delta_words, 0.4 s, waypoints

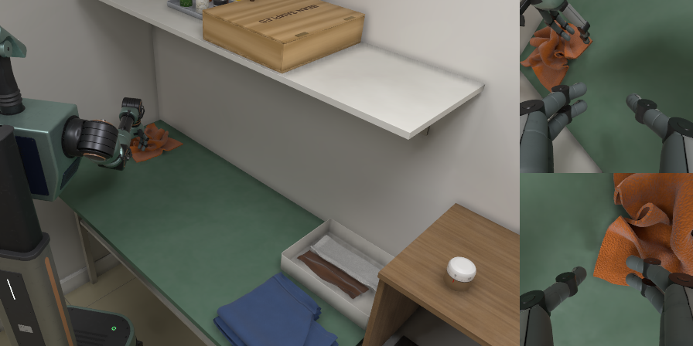R -490 1196 1821, -6 99 13, 60 -7 80, 46, tips 0 -32 145, 12 31 147, -12 31 146. L -690 1107 1719, 60 76 25, -15 41 -90, 46, tips 0 32 145, 12 -31 147, -12 -31 147. Base. Camera 1243, 2 58 81, 100 -4 0

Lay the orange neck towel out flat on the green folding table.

R down 26 tipnear 1 close 1t500500500i500500500m500500500 L right 0 tipaway 0 open 1t500500500i500500500m500500500 B500500500
